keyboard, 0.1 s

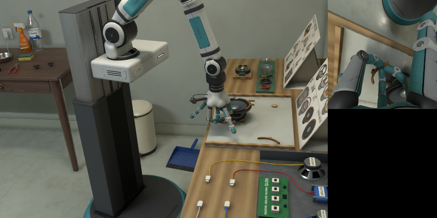R 148 817 1453, 0 100 0, 70 0 72, 6, tips 0 -10 133, 109 -36 133, 7 9 133, -7 9 133, -105 -34 136. Base. Camera 863, -4 45 89, 100 9 0

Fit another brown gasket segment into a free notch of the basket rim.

> d9 r16 w8 q1 x3
